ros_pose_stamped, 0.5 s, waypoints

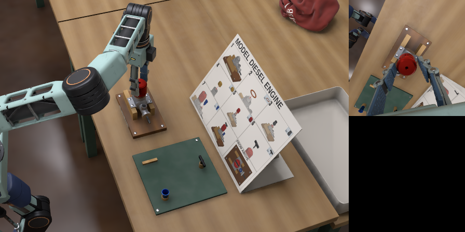R 524 237 142, 1 0 -100, 53 85 0, 58. Base. Camera 366 -933 1382, 15 63 -76, 98 -18 5
pose: {position: {x: 0.5239, y: 0.2373, z: 0.1419}, orientation: {x: 0.276, y: 0.961, z: 0.001, w: 0.003}}
gripper: {position: 0.0583}
base: {forward: 0.0000, left: 0.0000, turn_left: 0.000}

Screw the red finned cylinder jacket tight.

pose: {position: {x: 0.5237, y: 0.2370, z: 0.1415}, orientation: {x: -0.243, y: 0.970, z: 0.000, w: 0.002}}
base: {forward: -0.0002, left: -0.0003, turn_left: 0.000}
